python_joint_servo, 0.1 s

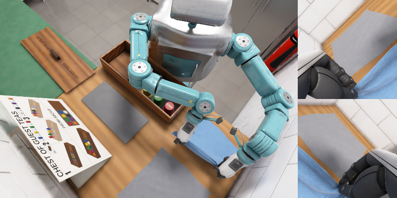R joints 109 -9 -89 73 58 -102 103, 568 80 84, -1 0 -100, 91 -41 0, 0, tips 15 44 122, 21 55 124, 3 52 123. L joints 87 46 -57 86 72 -71 6, 652 253 79, 0 0 -100, -88 47 0, 0, tips 14 -38 125, 22 -49 125, 4 -47 124. Torso joints 173. Base. Camera 775 -49 844, -43 -8 -90, -25 97 3
right.servo_j([1.899, -0.165, -1.551, 1.276, 1.011, -1.774, 1.792])
right.gripper.move(0.000)
right.move_thumb(0.015, 0.044, 0.122)
right.move_index(0.021, 0.055, 0.124)
right.move_middle(0.003, 0.052, 0.123)
left.servo_j([1.516, 0.810, -1.000, 1.502, 1.263, -1.245, 0.100])
left.gripper.move(0.000)
left.move_thumb(0.014, -0.038, 0.125)
left.move_index(0.022, -0.049, 0.125)
left.move_middle(0.004, -0.047, 0.124)
torso.move(0.173)
base.move(0.000, 0.000, 0.000)

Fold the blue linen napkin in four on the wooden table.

right.servo_j([1.932, -0.170, -1.554, 1.271, 1.044, -1.777, 1.791])
right.move_thumb(0.021, 0.075, 0.104)
right.move_index(0.020, 0.032, 0.113)
right.move_middle(0.005, 0.043, 0.119)
left.servo_j([1.532, 0.814, -0.993, 1.508, 1.273, -1.267, 0.102])
left.move_thumb(0.020, -0.078, 0.102)
left.move_index(0.017, -0.022, 0.110)
left.move_middle(0.005, -0.037, 0.117)
torso.move(0.172)
